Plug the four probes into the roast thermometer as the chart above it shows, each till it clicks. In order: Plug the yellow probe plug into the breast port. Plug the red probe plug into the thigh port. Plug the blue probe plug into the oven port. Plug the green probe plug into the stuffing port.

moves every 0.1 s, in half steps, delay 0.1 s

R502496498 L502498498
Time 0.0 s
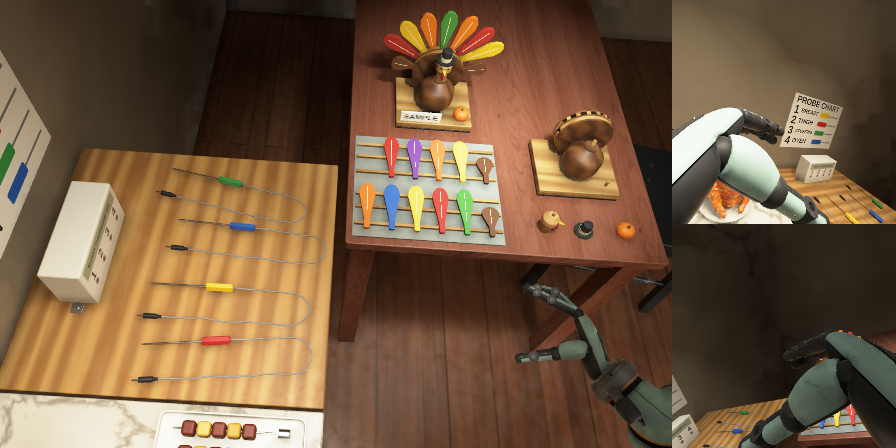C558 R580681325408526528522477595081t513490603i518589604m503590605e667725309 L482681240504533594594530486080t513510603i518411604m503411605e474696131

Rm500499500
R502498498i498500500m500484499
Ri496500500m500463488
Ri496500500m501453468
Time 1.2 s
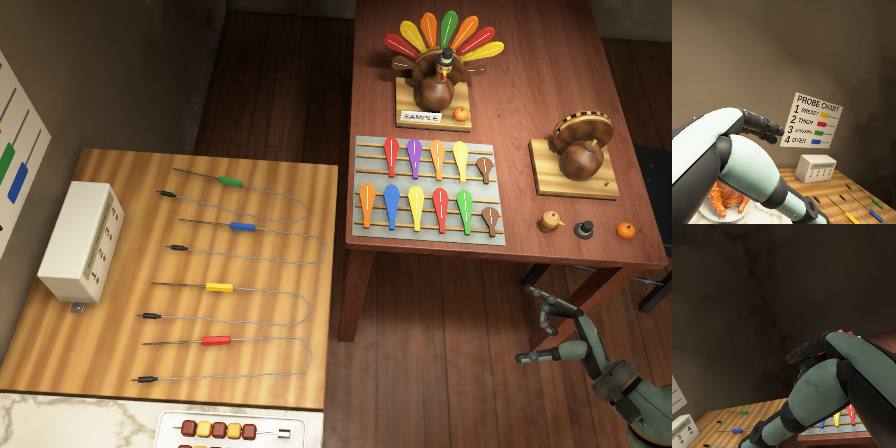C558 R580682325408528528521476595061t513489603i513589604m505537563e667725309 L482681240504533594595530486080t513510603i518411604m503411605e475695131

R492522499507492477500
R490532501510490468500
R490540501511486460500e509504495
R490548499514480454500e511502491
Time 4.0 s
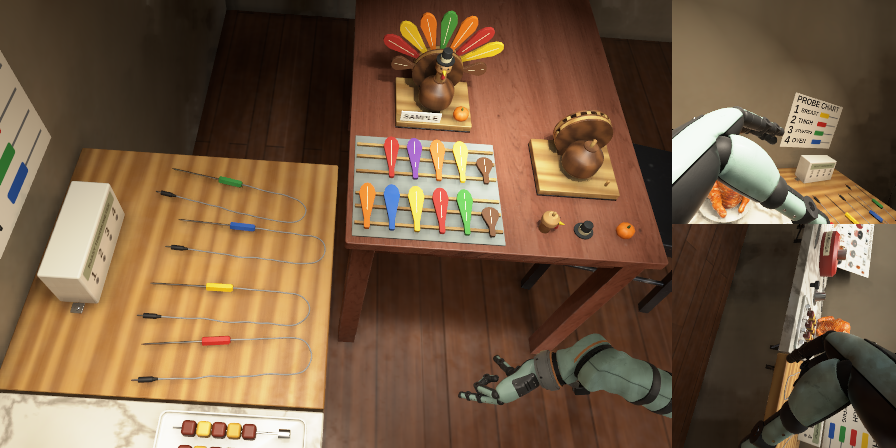C558 R582748325455574549426500433061t513489603i513589604m505537563e681733294 L482681240504533594594530486080t513510603i518411604m503411605e474696131

hold
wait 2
R501494496
hold
hold
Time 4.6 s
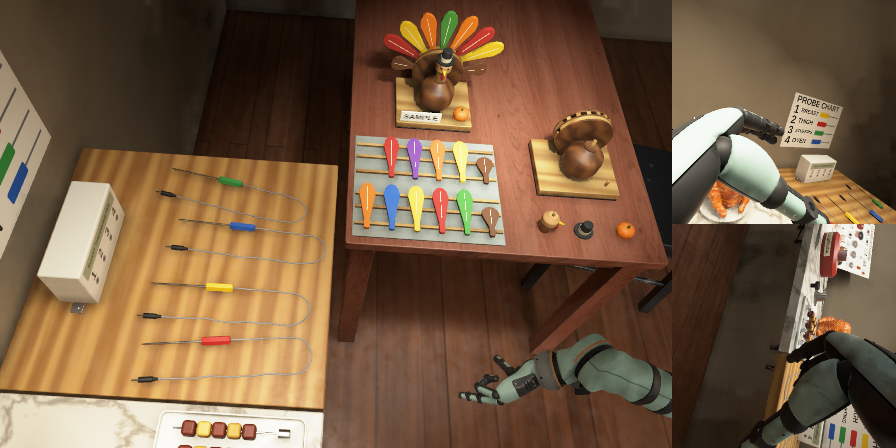C558 R582747325455574549426500433061t513489603i513589604m505537563e681733294 L482681240504533594595530486080t513510603i518411604m503411605e474696131

R502496498
hold
R502494498
R501484496502500502500e498498502 L503486496e505486495
R501468496e498488502 L505468491502500502500e517462488
R503454496e498472502 L507452491e526438481
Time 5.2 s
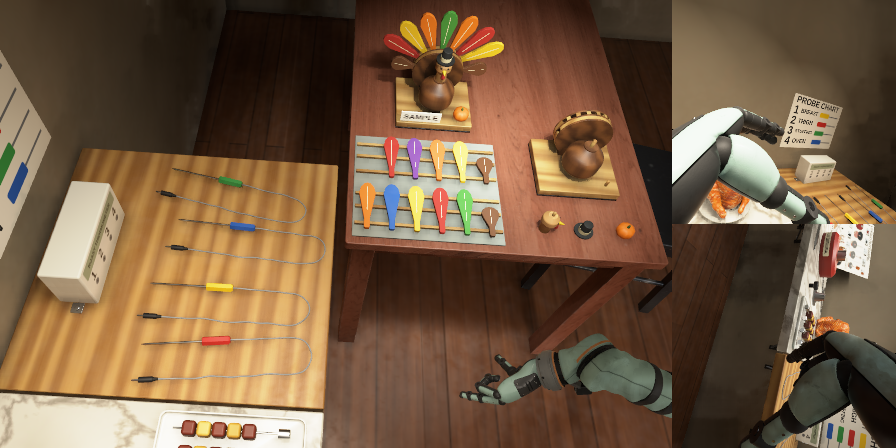C558 R581744325455574550426500433061t513489603i513589604m505537563e681732294 L482678240503532595594530486080t513510603i518411604m503411605e476692130

R505444495e496462502 L507442491e536422479
R503444496e497456504 L501446494e540418479
R500454498500500500500e498454502 L500454498e536422481
R498460500e500456500 L498460498e534424486
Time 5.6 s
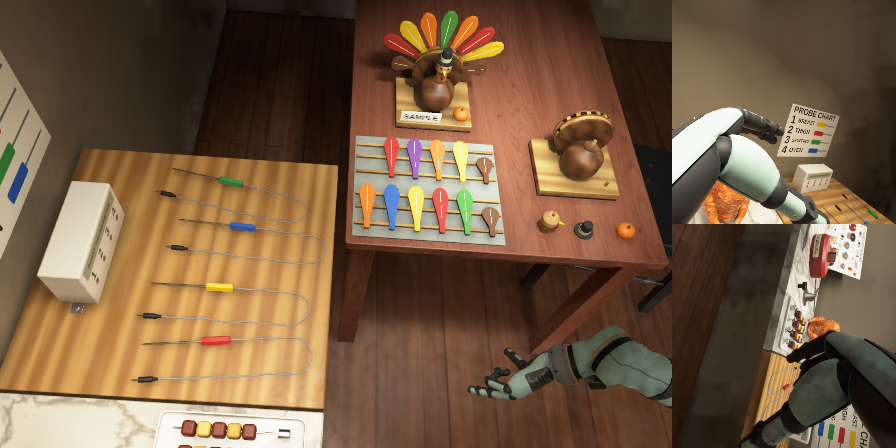C558 R582733324454573550426500433061t513489603i513589604m505537563e681723294 L483666239503532595594531486080t513510603i518411604m503411605e484675125

R500460500e500456500 L498460498e535424488
R500460498e500456498 L498460498e531426490
R500460498e498458500 L498462500e528428495
R500466500e498462500 L498468500e524432497
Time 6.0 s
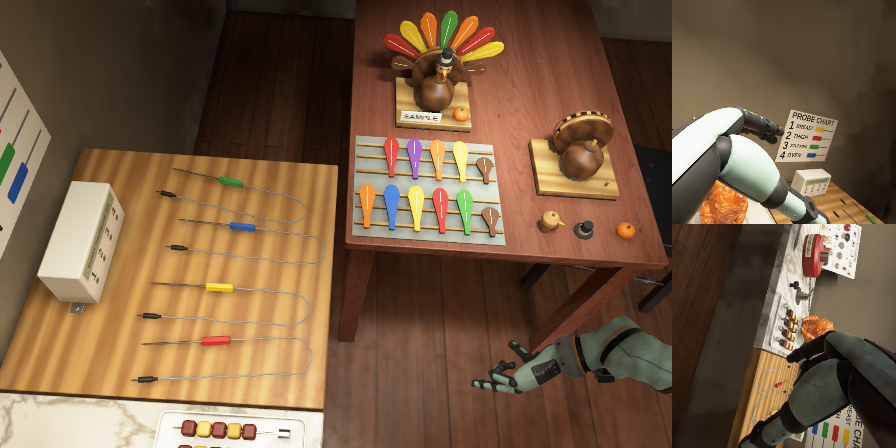C558 R582724325454574550426500433061t513489603i513589604m505537563e681713294 L483658240503532595594531486080t513510603i518411604m503411605e491659123

R500480500e498472498 L498480500498500498500e516444500
R500492500498500498500e498488500 L496494500
hold
hold
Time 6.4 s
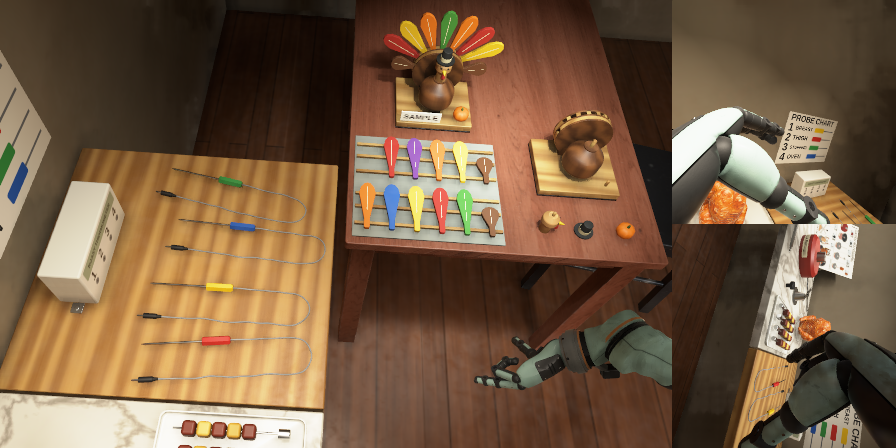C558 R582723325455575549426500433061t513489603i513589604m505537563e681710294 L482656240504533594594530486080t513510603i518411604m503411605e492652123

hold
hold
R501496496 L503494496 B501499501
B504497504
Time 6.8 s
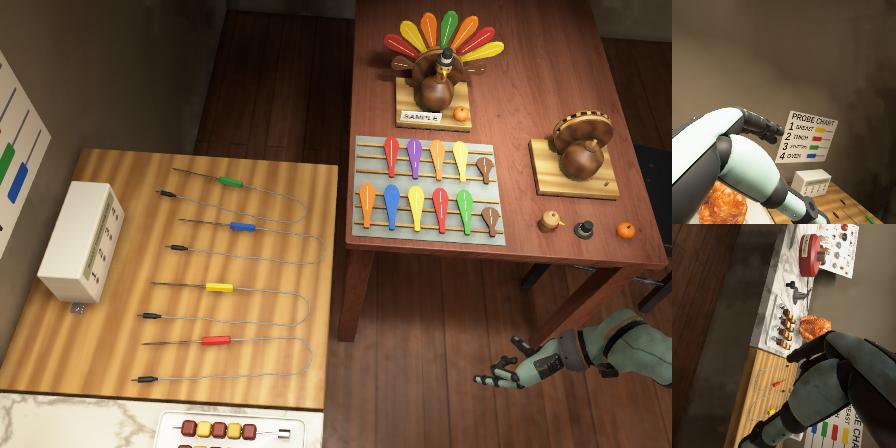C558 R581722325455574549426500433061t513489603i513589604m505537563e680710295 L482656240504533594594530486080t513510603i518411604m503411605e493652123

B509492510
B515487516
B521482523
B527477529
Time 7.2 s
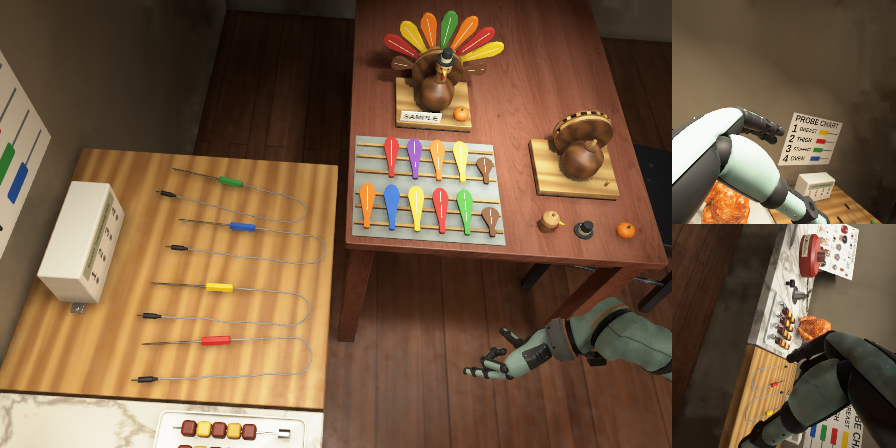C558 R575722332453574547429500429061t513489603i513589604m505537563e675710307 L479656242499532595595530491080t513510603i518411604m503411605e496652127

B533473534
B537469539
B541466544
B546463548
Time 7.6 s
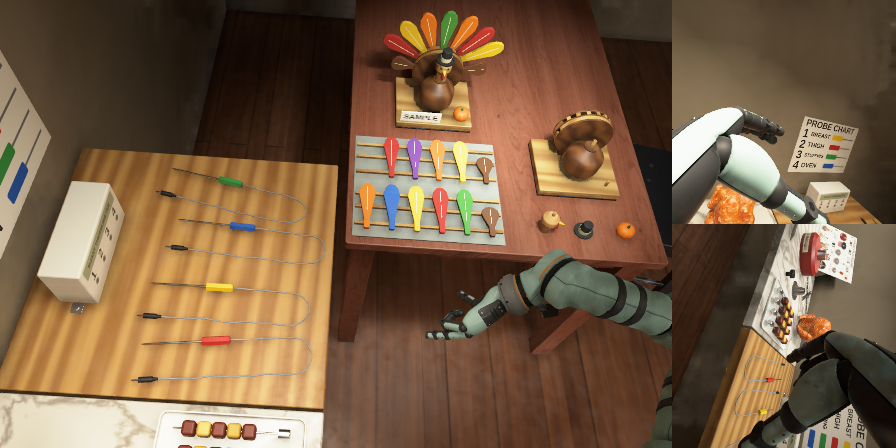C558 R557722350448574541438500421061t513489603i513589604m505537563e659710336 L473656250488533594595530502080t513510603i518411604m503411605e502652136

R500496500 B549461551
B551459553
B554457555
B555456557
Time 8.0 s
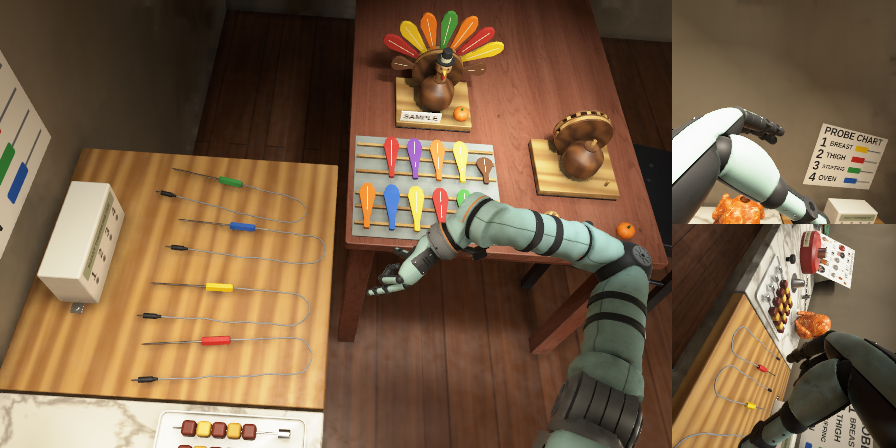C558 R528722371441574532452500412061t513489603i513589604m505537563e632710373 L462656258473533591594530517080t513510603i518411604m503411605e509652151

B555456557
B555456557
B554457556
B552459554
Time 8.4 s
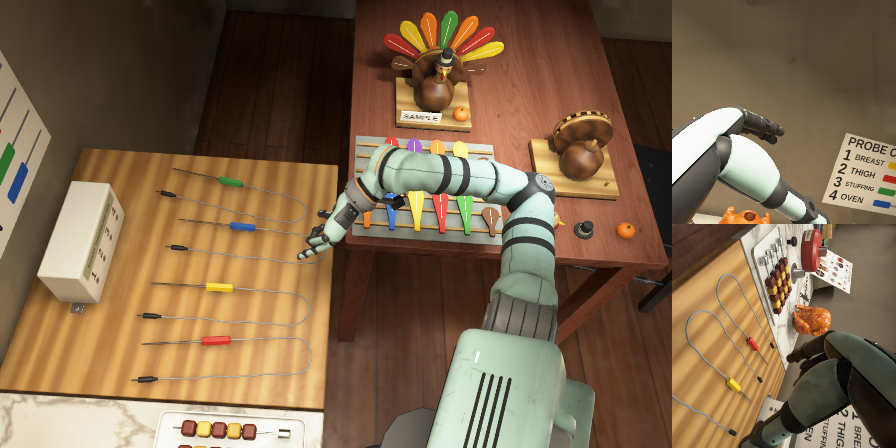C558 R495723388437575521468500405061t513489603i513589604m505537563e596710408 L448656265458533584590530533080t513510603i518411604m503411605e514652167

B550460552
B547462549
B543465545
B539468541
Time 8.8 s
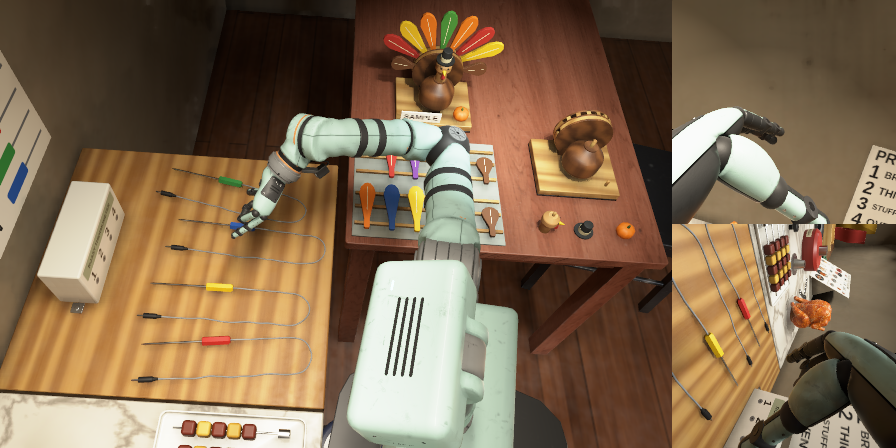C558 R463723397434575512482500402061t513489603i513589604m505537563e561710432 L436656269446533577584530546080t513510603i518411604m503411605e516652181

B534472536
B529476530
B523481524
B517485519
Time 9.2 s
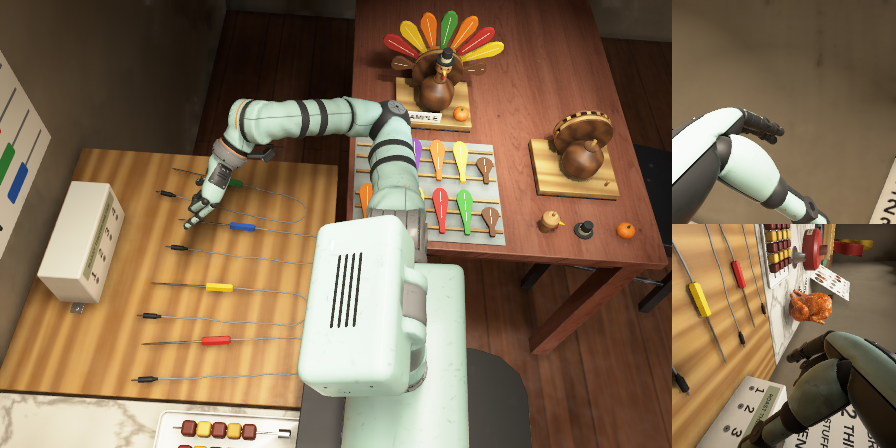C558 R443723400434575505492500400061t513489603i513589604m505537563e537710444 L428656270438533572579530554080t513510603i518411604m503411605e516652191

B511490513
B506495506
hold
hold
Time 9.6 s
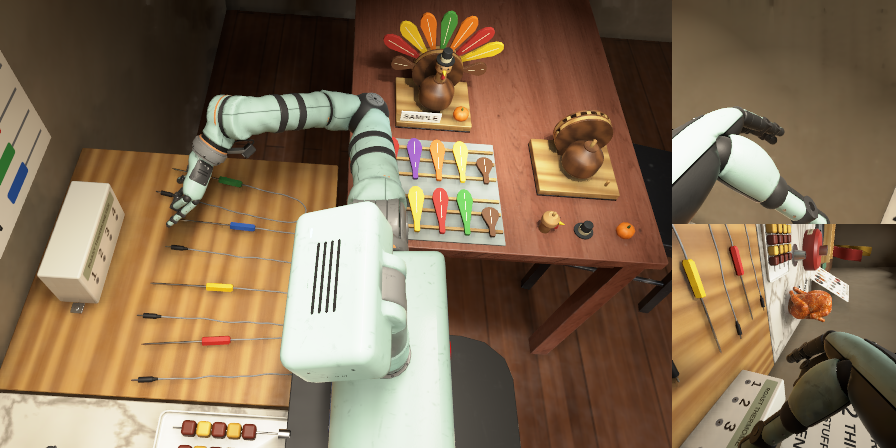C558 R438722401433574504494500400061t513489603i513589604m505537563e531710447 L426656270437533570577530556080t513510603i518411604m503411605e516652193

hold
hold
hold
hold
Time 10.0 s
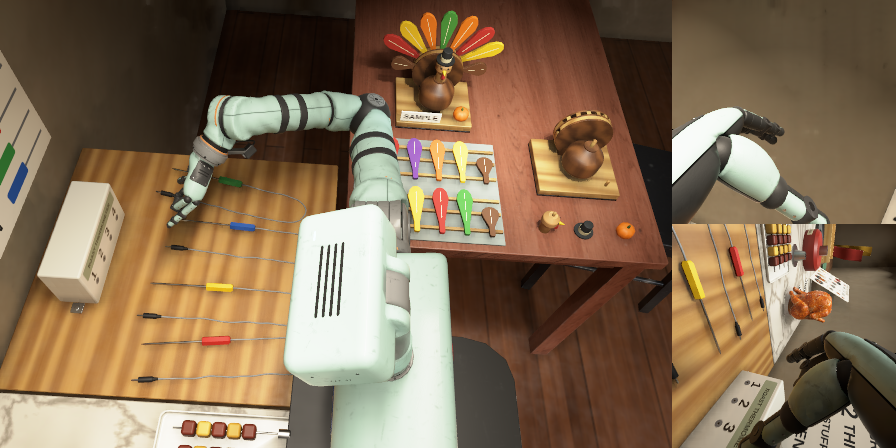C558 R438722400433574504494500400061t513489603i513589604m505537563e531710447 L426656270437533570577530556080t513510603i518411604m503411605e516652194

hold
hold
R501504490t500504501i500497501
R498512480t500508501i500492501
R492518471t500511497i500489497
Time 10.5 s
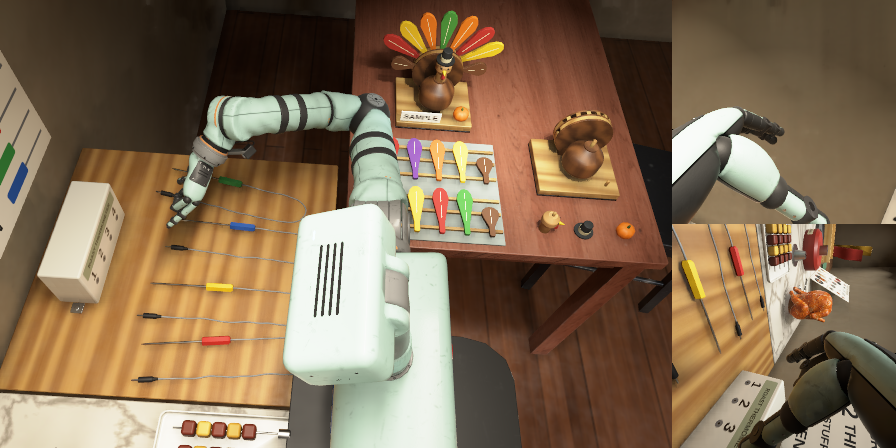C558 R438723399433574504494500400058t513491604i513587604m505537563e530710447 L426656270437533570577530556080t513510603i518411604m503411605e516652193

R492524465t500512491i500488491
R491530459t500512487i500489487
R490534453t500510489i500490490
R489538447t500511493i500490494
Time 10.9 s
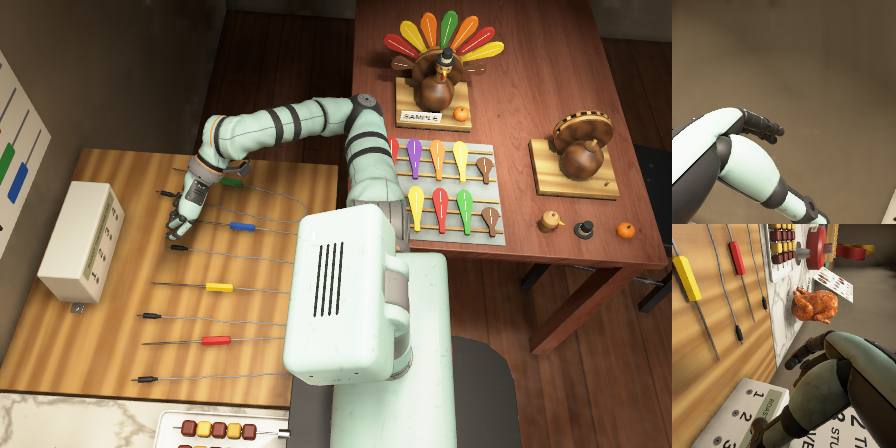C558 R435730391434575504494500400034t513507595i513570595m505537563e525711447 L426656270437533570577530556080t513510603i518411604m503411605e516652193

R487542443500498502500t501510497i501490498
R487542441t501506499i501495499
R487542441i500495500
R487542441498498500500i500496500e456558473
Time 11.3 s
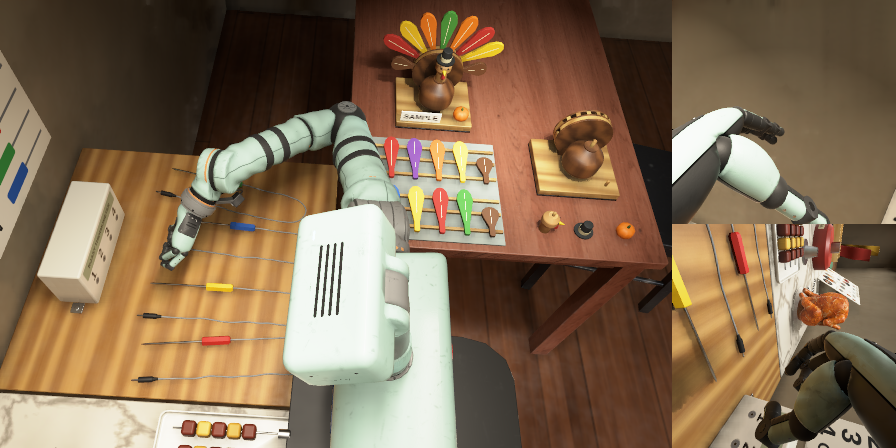C558 R432740379433574504495501400019t514517590i514561591m505537563e515718444 L426656270437533570577530556080t513510603i518411604m503411605e516652194

R487540445e460562469
R488538449t500502500
R490534453t500504500
R493528459t500501500i500499500
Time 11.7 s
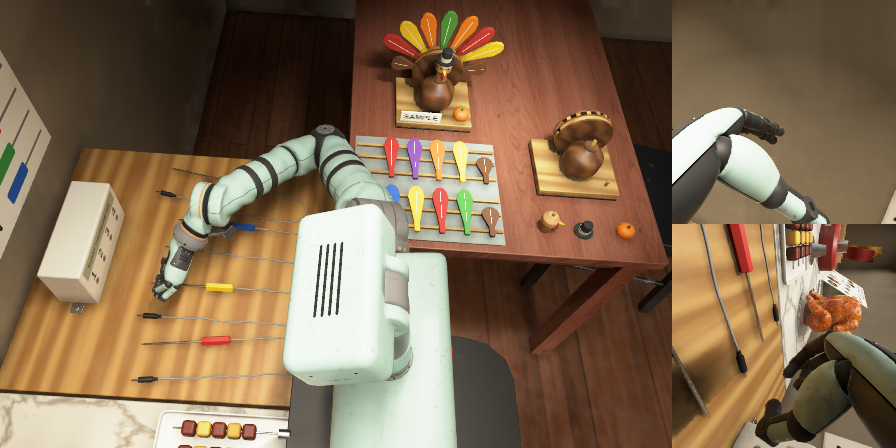C558 R428749367433574503495500400016t514518590i514557591m505537562e508730437 L426656270437533570577530556080t513510603i518411604m503411605e516652193

R494524467500498502500t500503499i501496499m501500499
R495518474t500501500i500499500m501500500
R496512480500500500500t500503499i500497499m500500499
R499504488t500501501i499502501m500500501
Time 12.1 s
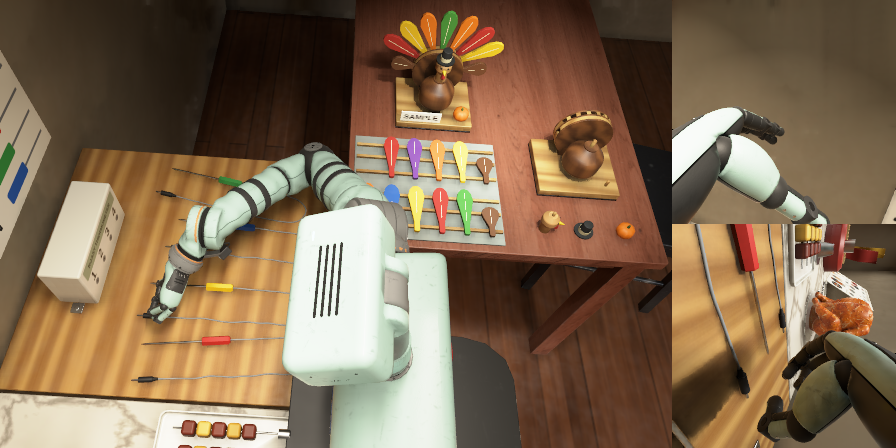C558 R426755360433574503496500400012t514521590i515555591m506537562e504736433 L426656270437533570577530556080t513510603i518411604m503411605e516652193

hold
hold
hold
hold
R502498502
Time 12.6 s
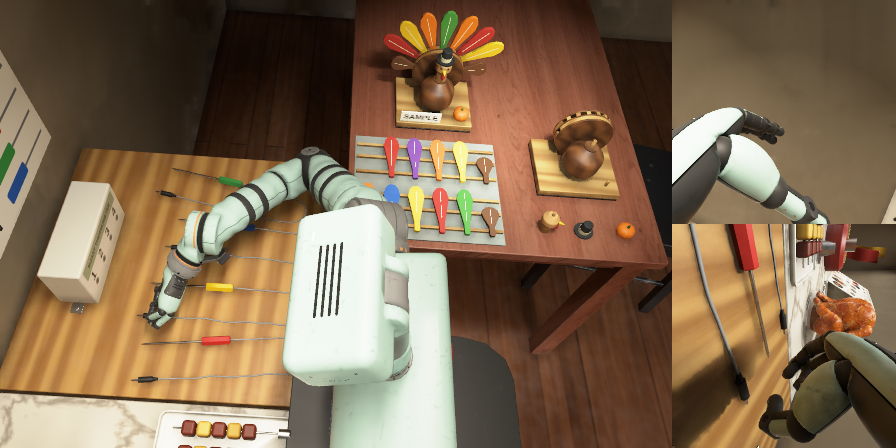C558 R426755360433574503496500400012t514522591i514557592m505537563e504736433 L426656270437533570577530556080t513510603i518411604m503411605e516652193

hold
R500498502
hold
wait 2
R498510500499500492500
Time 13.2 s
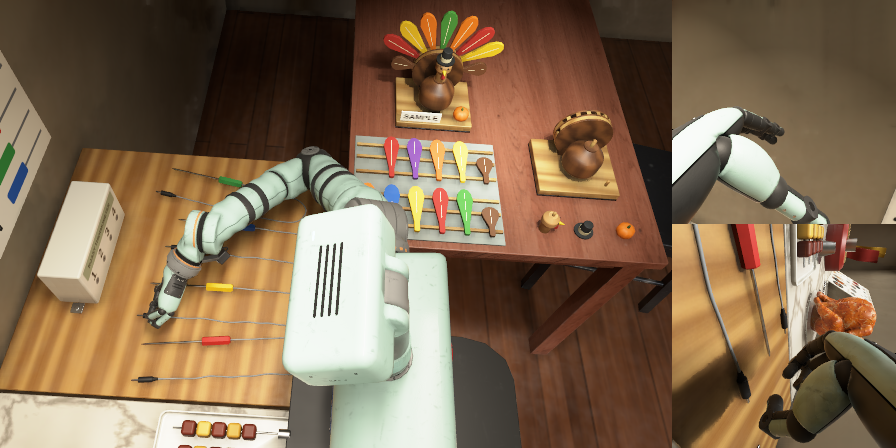C558 R426755360433574503496500400012t514522591i514557592m505537563e504736433 L426656270437533570577530556080t513510603i518411604m503411605e516652193

R492524499500500482500
R490530497499498478500
R490530497499498478500
R494526499500500484500
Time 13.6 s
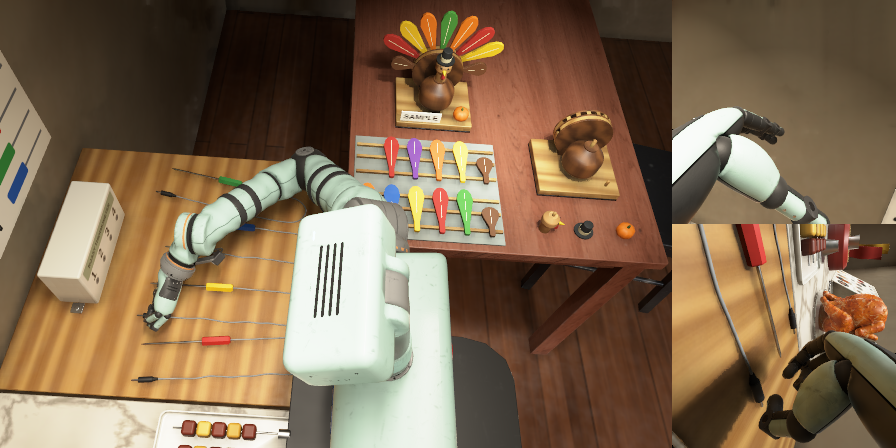C558 R424762359443582502497500400012t514522591i514557592m505537563e499735431 L426656270437533570577530556080t513510603i518411604m503411605e516652193

R498522500501500490500
R500518500
R502512500
R502506500
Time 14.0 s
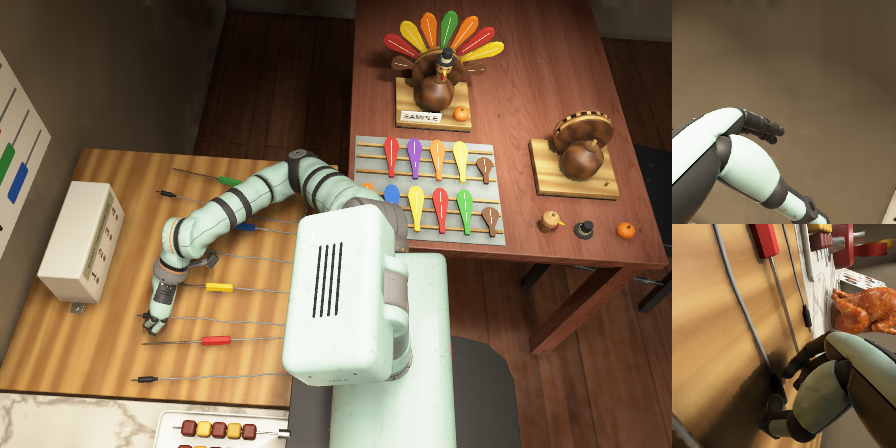C558 R423767359448586502497500400012t514522591i514557592m505537563e498736430 L426656270437533570577530556080t513510603i518411604m503411605e516652193

hold
R502502500t501500500
hold
Rt501503500i500497500
Rt501505500i501495500
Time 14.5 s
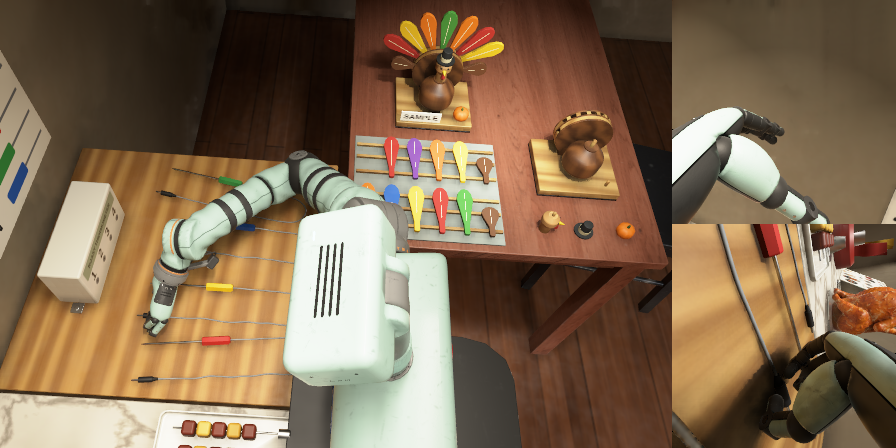C558 R423767359448586502497500400012t514522591i514557591m505537563e498736430 L426656270437533570577530556080t513510603i518411604m503411605e516652193

hold
Ri501495500
Ri500495500
hold
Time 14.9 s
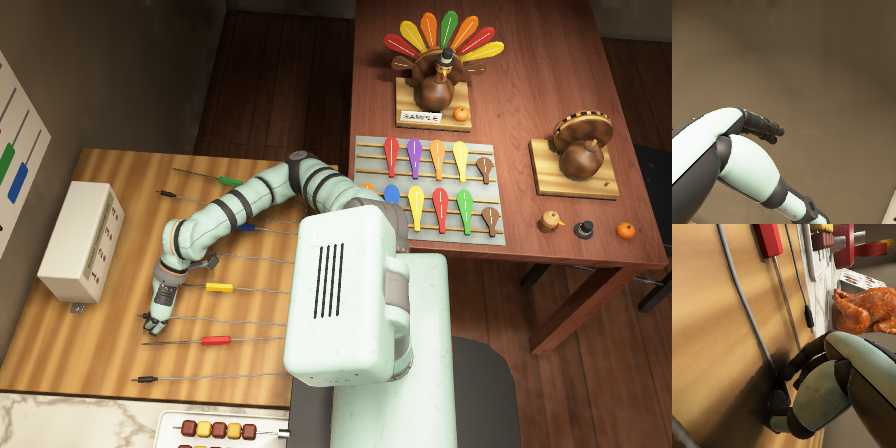C558 R424767359448586502497500400005t514527590i515551591m505537563e498736430 L426656270437533570577530556080t513510603i518411604m503411605e516652193

Rt500502500i500496501
Ri500496501
Rt500503500i500496501
R500502502500500500500t500499500i500499500
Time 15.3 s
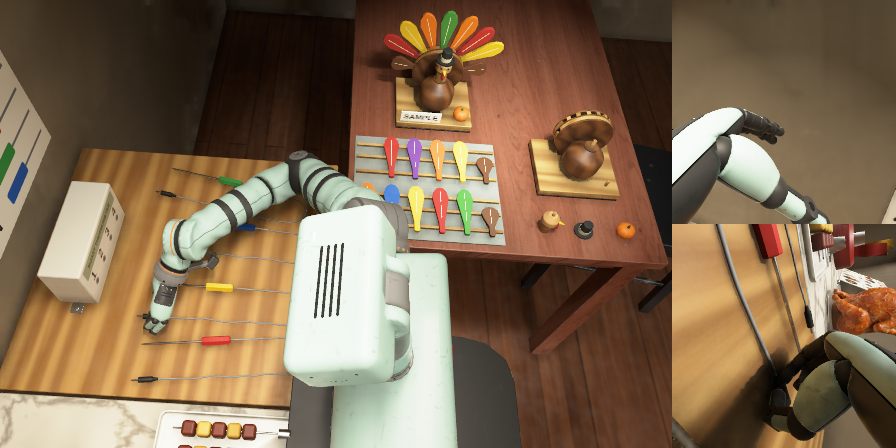C558 R424767359448586502497500400002t514528591i515548592m505537563e498736430 L426656270437533570577530556080t513510603i518411604m503411605e516652193

Rt501502498i501497498m500500499
Rt501505497i501495497m500500497
R502500504t501507497i501494497
R502486504m500500497
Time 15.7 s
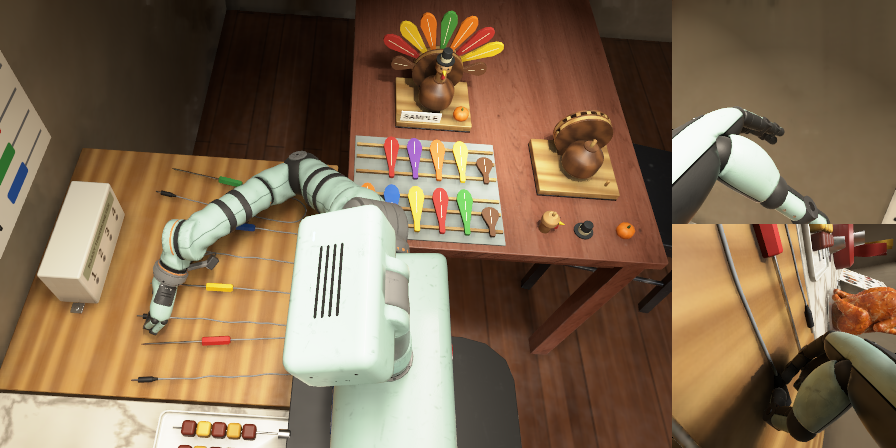C558 R423767359448586502497500400001t514528590i515548591m506537560e498736430 L426656270437533570577530556080t513510603i518411604m503411605e516652193

R499470504t501507497i501493497m500500497e492492503
R488462516t501505498i501495498
R473462530500500498500t500503499i500497499m500500497
R459470543500500496500
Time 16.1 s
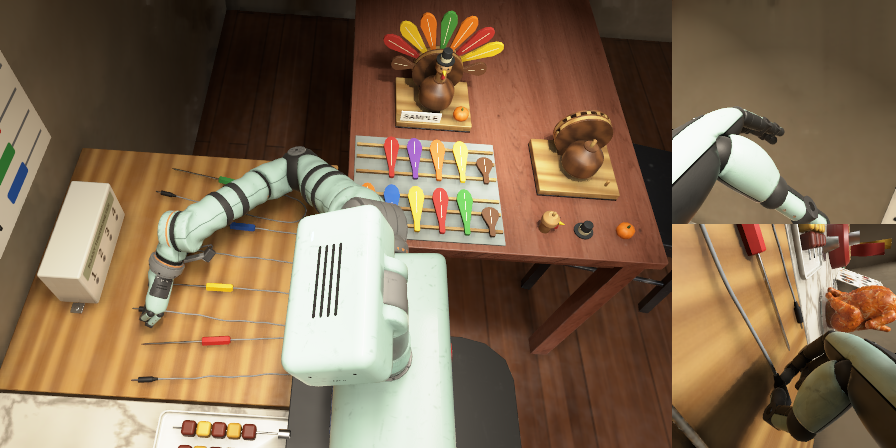C558 R420761363449586502497500400001t515528590i515548591m506537557e496732432 L426656270437533570577530556080t513510603i518411604m503411605e516652193

R452482550500500496500m500500497
R451490546t501503499
R456492536t501504498i501496498m500501498
R464494521500502500500t501505498i501495498
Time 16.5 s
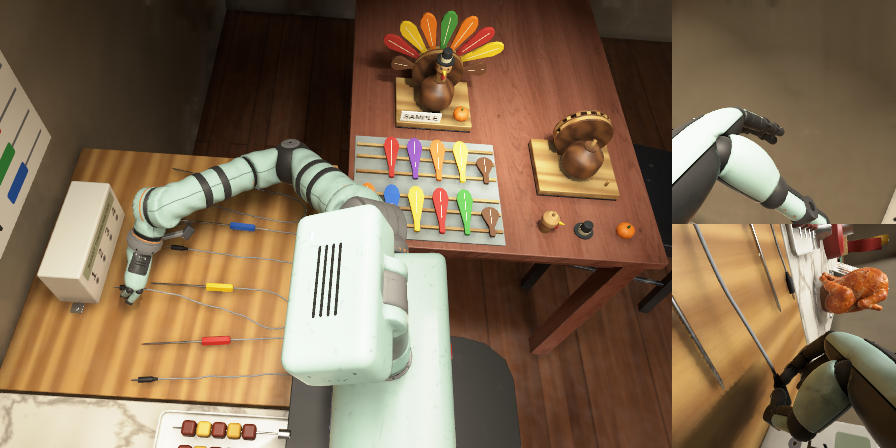C558 R410758372451587501497500400002t515528590i515548591m506537554e492729431 L426656270437533570577530556080t513510603i518411604m503411605e516652193

R473496509i501495497m500501499
R486496502m500500499
Rt500503499i500497499
hold
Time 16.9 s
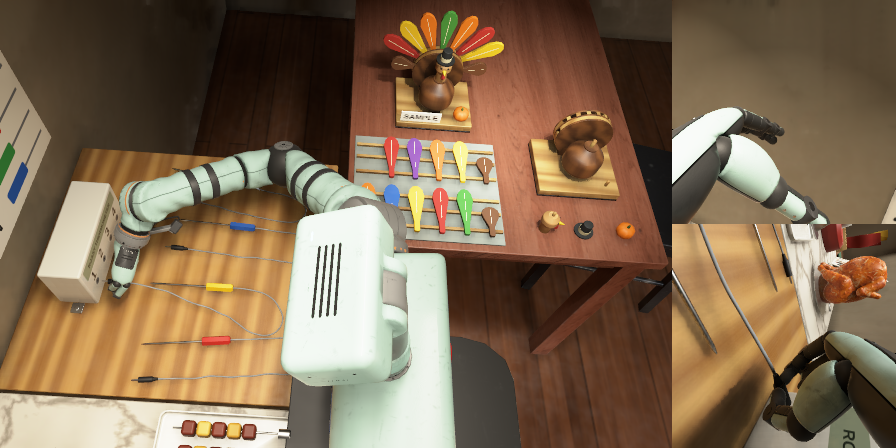C558 R406758374451587501496500400002t515528590i515547591m506538553e489729430 L426656270437533570577530556080t513510603i518411604m503411605e516652193

Rm500500501
R500498502
R498498502502498500500
R496496500
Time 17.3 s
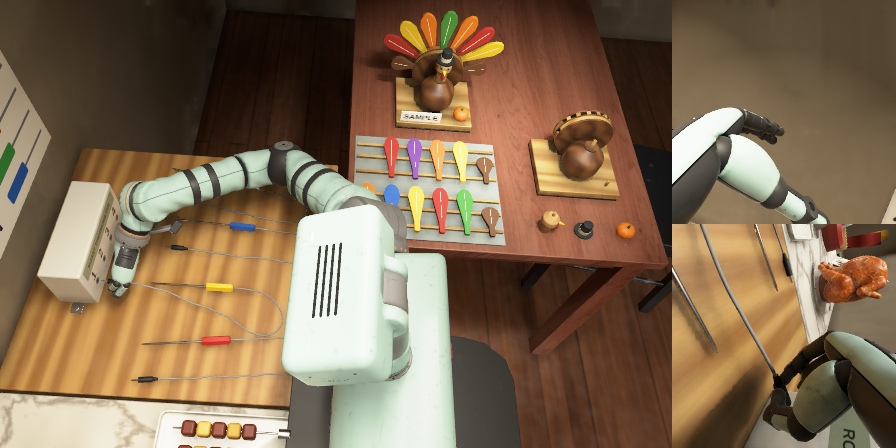C558 R405758374451587502497500400002t514528590i515547592m506538554e489728429 L426656270437533570577530556080t513510603i518411604m503411605e516652193

R494496501
R492496501
R492498499
R492498499
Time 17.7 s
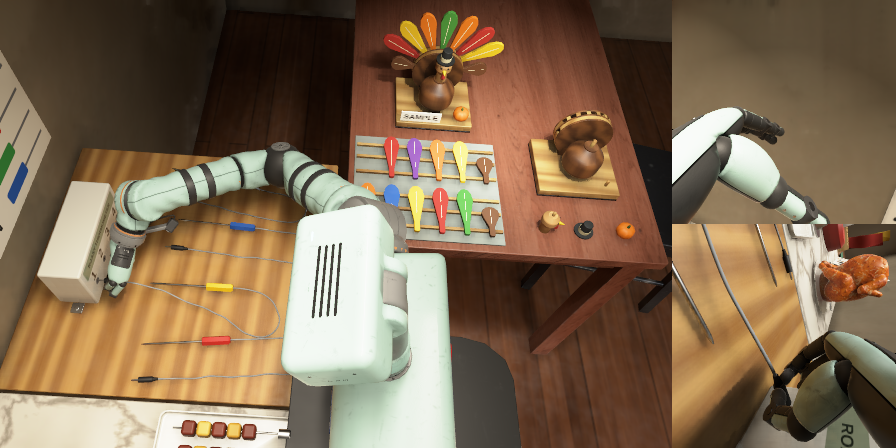C558 R403758374451587502497500400002t514528590i515547592m506538554e487728428 L426656270437533570577530556080t513510603i518411604m503411605e516652193

hold
Ri501497498
Rt501504498i501496497
Rt500503499i500497498
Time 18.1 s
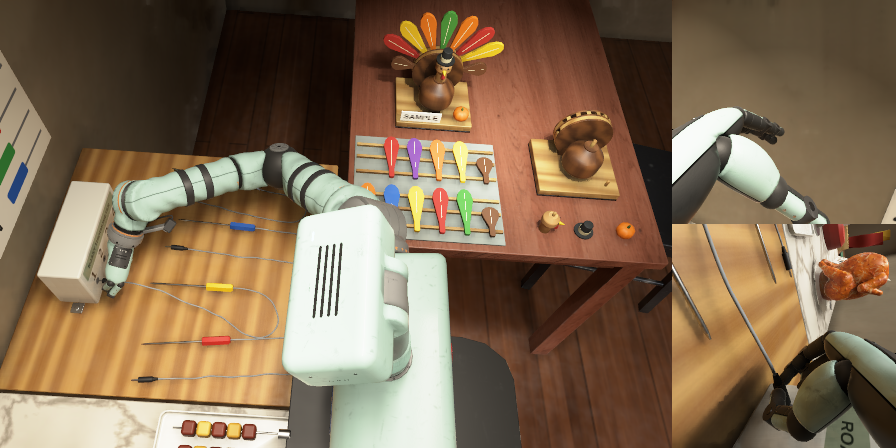C558 R403758374451587502497501400002t515528590i516547591m506538554e487728428 L426656270437533570577530556080t513510603i518411604m503411605e516652193

Rt500504499i500496498
R500496500t500507497i501493496
R496496500t501512494i502489493
R494498503t501515492i503486491
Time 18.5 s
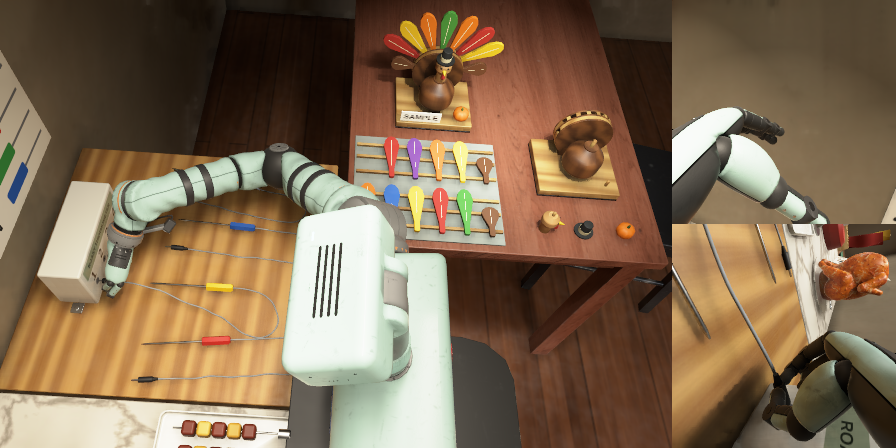C558 R402758374451587502497501400002t515528590i516547591m506538554e486728428 L426656270437533570577530556080t513510603i518411604m503411605e516652193

R490500503t502517490i504484489m500500499
R488500503t502519488i503483487
R490500503t503521487i504481486
R489498505
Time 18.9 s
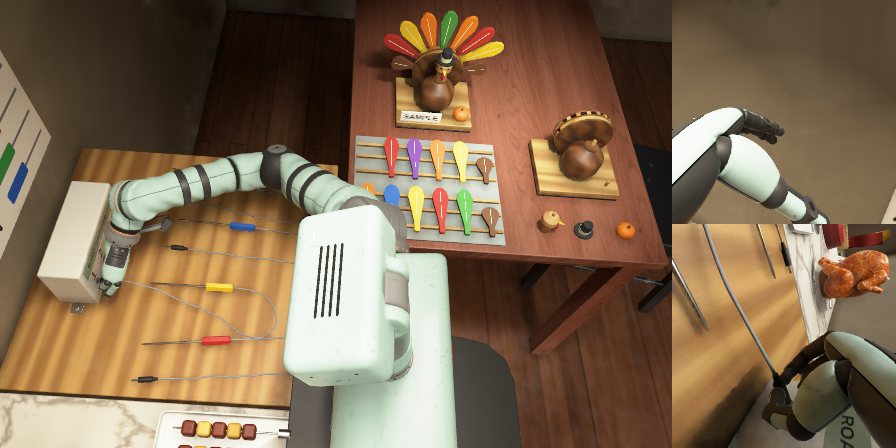C558 R401758374451587502497500400001t516528590i516547591m506538553e485728427 L426656270437533570577530556080t513510603i518411604m503411605e516652193

R487498506
R485498506
R483498506
R483500506
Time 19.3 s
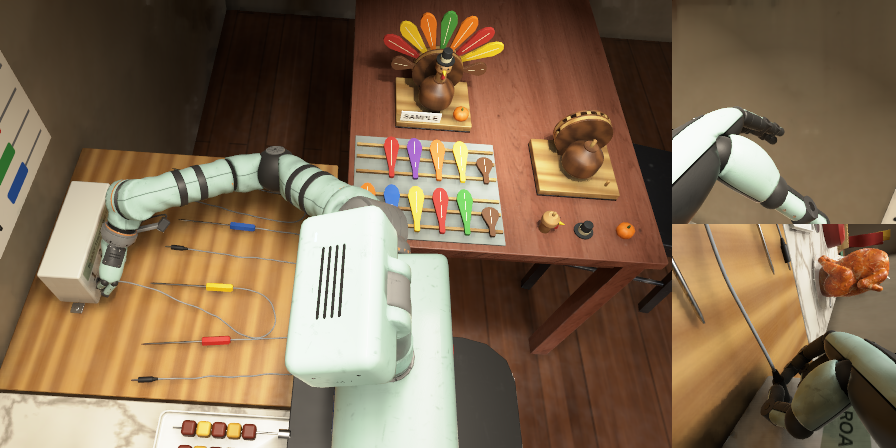C558 R399758374451587502498501400000t518530590i516548592m506538553e484728426 L426656270437533570577530556080t513510603i518411604m503411605e516652193

R485498506
hold
hold
hold
R496498502t499510494i502489493
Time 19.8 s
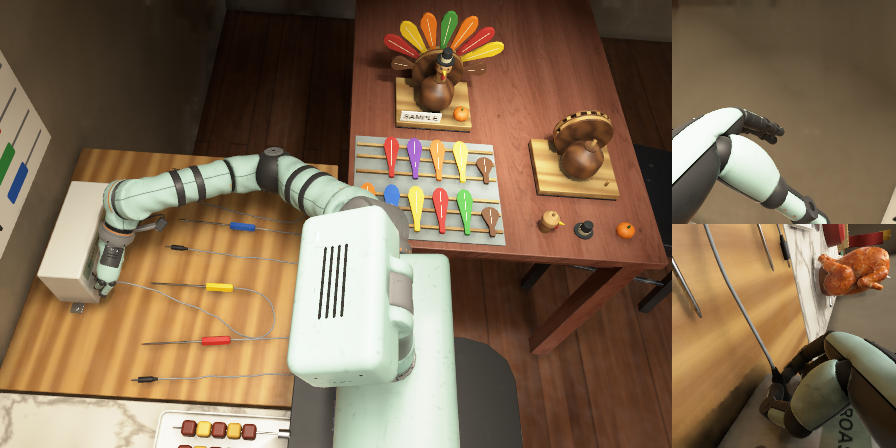C558 R399758374451587502498501400000t519530589i516548592m506538553e483728425 L427656270437533570577530556080t513510603i518411604m503411605e516652194

R504498501500500500500t499500500i500499500
R504498501t500499500i500501500
R504498500t500498500i500502500
R504496500t500498500i500502500
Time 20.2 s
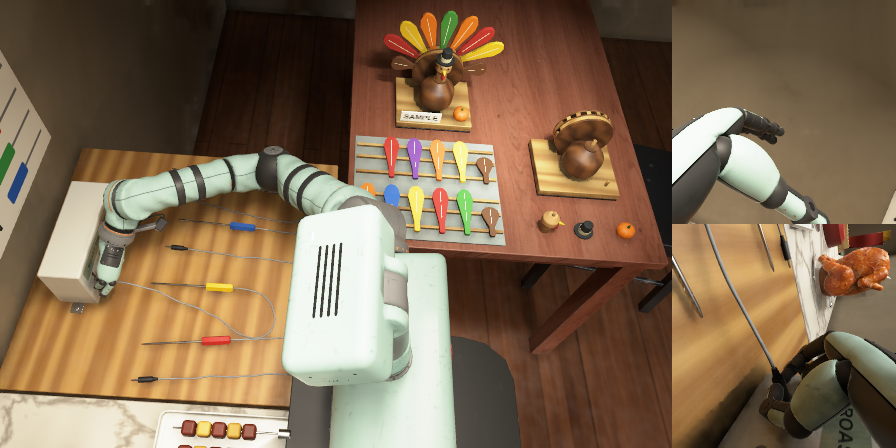C558 R399758375451587502498501400002t519529589i516549592m506538553e484728426 L426656270437533570577530556080t513510603i518411604m503411605e516652193

Rt500497500i500503500
Rt498493501i499508500m500499503
R504494500t497494501i499506500m500499506
R510480499t497497501m500499506
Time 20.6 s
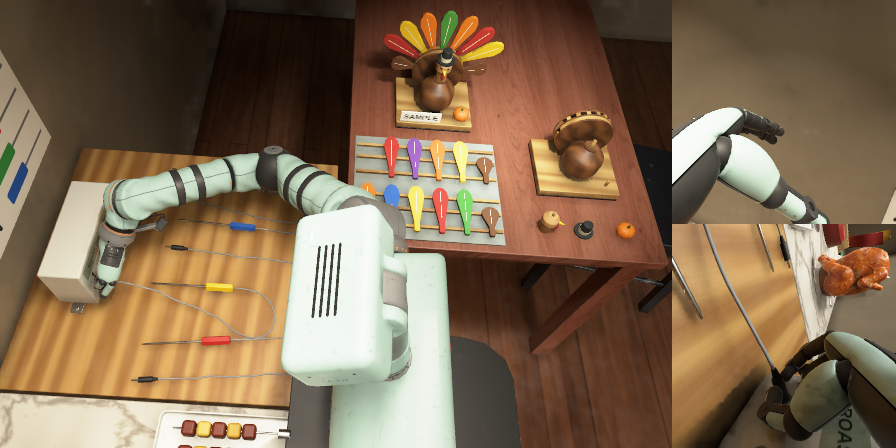C558 R399758374451587502498501400009t518524590i515555592m506537555e484728426 L426656270437533570577530556080t513510603i518411604m503411605e516652193

R516466500t497499500i499501499m500500505
R518464500t498500500m500500504
R516468498
R510480499
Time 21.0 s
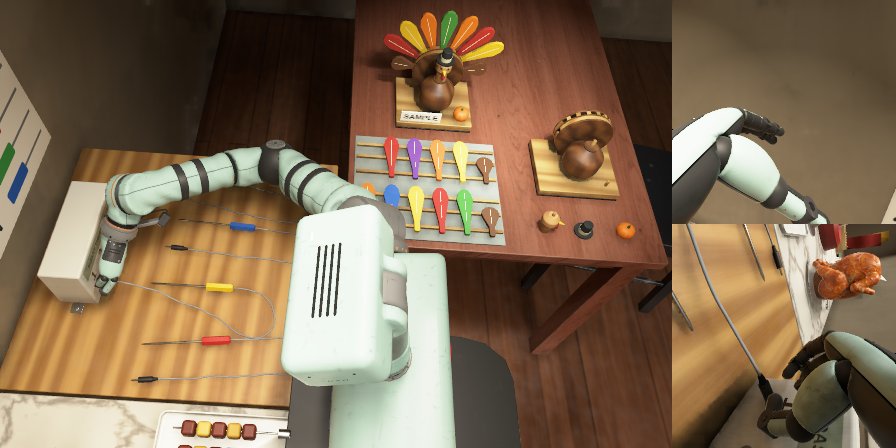C558 R402752374451587502498501400012t515522590i514557591m506536561e485725429 L426656270437533570577530556080t513510603i518411604m503411605e516652193

R504492500
hold
hold
hold
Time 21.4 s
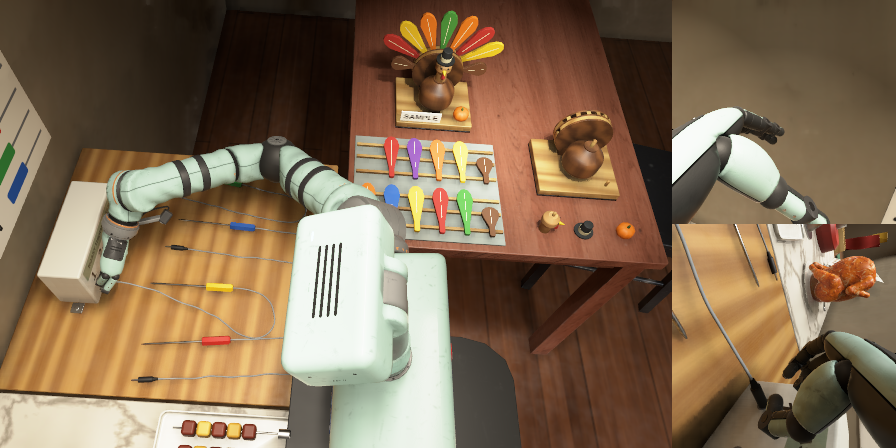C558 R402751374451587502498501400012t515522590i514557591m506536562e485724429 L426656270437533570577530556080t513510603i518411604m503411605e516652193

Re497480506
Re496456515
Re496444517
Re496444515
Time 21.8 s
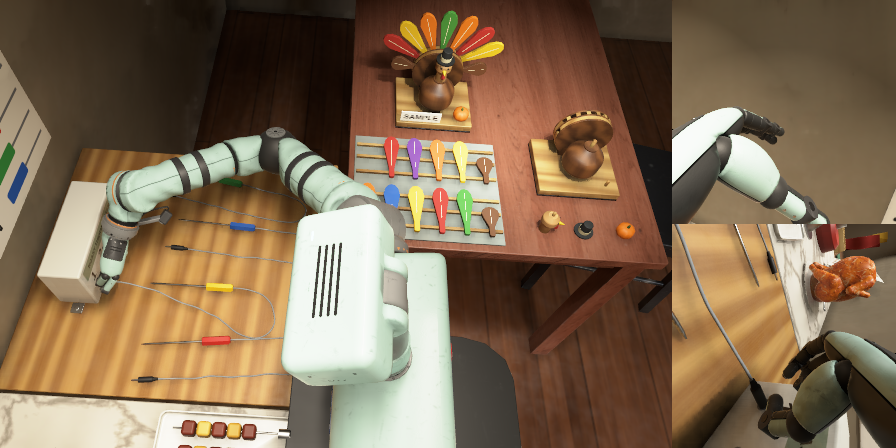C558 R402751374451587502498501400012t515522590i514557591m506536562e485716432 L426656270437533570577530556080t513510603i518411604m503411605e516652193

Re495454509
hold
hold
hold
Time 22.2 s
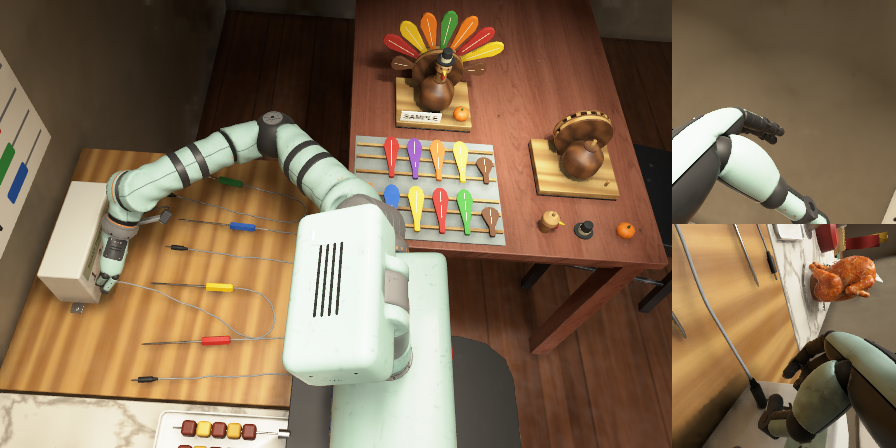C558 R402751374451587502498501400012t515522590i514557591m506536562e485710433 L426656270437533570577530556080t513510603i518411604m503411605e516652193

hold
R510498485
R520500469
R531504454500498504500
R537506441499496508500
